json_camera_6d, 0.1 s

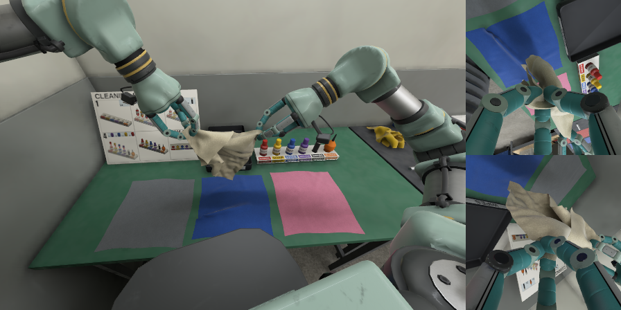R 78 -59 417, -76 48 43, -64 -46 -62, 0, tips 0 -5 147, 9 -1 149, -1 7 148. L -111 -59 392, 35 59 73, -24 -70 67, 1, tips 0 8 146, 6 -5 145, -7 -5 144. Base. Head -17 43. Camera 507, 0 -73 -68
{"right": {"position": [0.078, -0.059, 0.417], "rotation": [0.099, 0.747, -0.658, -0.639, -0.459, -0.617], "gripper": 0.000, "thumb": [0.000, -0.005, 0.147], "index": [0.009, -0.001, 0.149], "middle": [-0.001, 0.007, 0.148]}, "left": {"position": [-0.111, -0.059, 0.392], "rotation": [-0.908, 0.405, 0.105, -0.235, -0.702, 0.672], "gripper": 0.001, "thumb": [0.000, 0.008, 0.146], "index": [0.006, -0.005, 0.145], "middle": [-0.007, -0.005, 0.144]}, "base": [0.000, 0.000, 0.000], "head": [-0.300, 0.750]}

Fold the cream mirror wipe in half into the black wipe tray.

{"right": {"position": [0.081, -0.076, 0.401], "rotation": [0.089, 0.741, -0.666, -0.704, -0.426, -0.568], "gripper": 0.046, "thumb": [0.000, 0.023, 0.127], "index": [-0.029, -0.017, 0.116], "middle": [0.031, -0.017, 0.114]}, "left": {"position": [-0.115, -0.048, 0.403], "rotation": [-0.916, 0.331, 0.227, -0.108, -0.749, 0.654], "gripper": 0.000, "thumb": [0.000, -0.001, 0.140], "index": [-0.006, 0.003, 0.137], "middle": [0.003, 0.001, 0.138]}, "base": [0.000, 0.000, 0.000], "head": [-0.302, 0.750]}
